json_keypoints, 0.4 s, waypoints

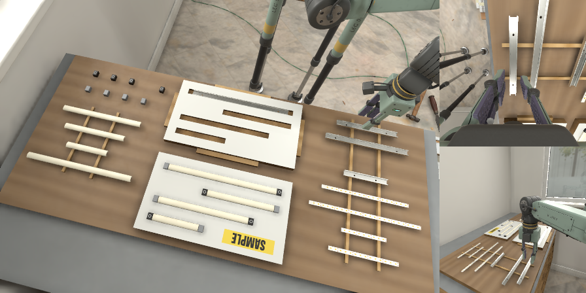R 477 213 83, 0 -1 -100, 100 8 0, 30. Base. Camera 947 -102 737, -36 -9 -93, -30 95 3
{"arm": {"points": [477.1, 213.8, 203.0, 451.8, 211.0, 83.0, 501.9, 214.9, 82.9]}, "base": [0.0, 0.0, 0.000]}

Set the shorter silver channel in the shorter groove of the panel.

{"arm": {"points": [477.0, 223.0, 202.0, 451.7, 220.8, 82.0, 501.9, 224.8, 81.9]}, "base": [-0.1, 0.0, 0.000]}
